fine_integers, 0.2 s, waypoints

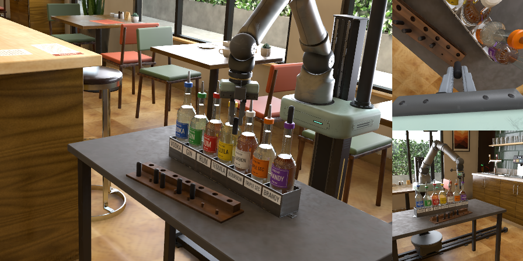R 598 159 281, 1 0 -100, -79 61 0, 15. Base. Camera 1641 1233 749, -60 -73 -32, -78 62 6
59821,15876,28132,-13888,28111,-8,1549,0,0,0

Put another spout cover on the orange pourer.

57266,16382,32817,-13907,28167,18,0,0,-12,0
